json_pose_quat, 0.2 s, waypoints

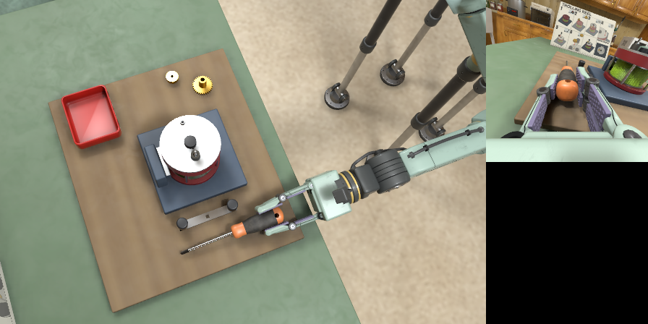R 744 251 820, 99 -12 -7, -9 -96 26, 31. Base. Camera 941 377 1752, -21 -25 -95, -88 48 7
{"arm": {"position": [0.744, 0.251, 0.820], "rotation": [0.130, 0.731, 0.055, 0.668], "gripper": 0.031}, "base": [0.000, 0.000, 0.000]}

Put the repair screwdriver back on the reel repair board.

{"arm": {"position": [0.744, 0.250, 0.813], "rotation": [0.128, 0.729, 0.053, 0.670], "gripper": 0.000}}
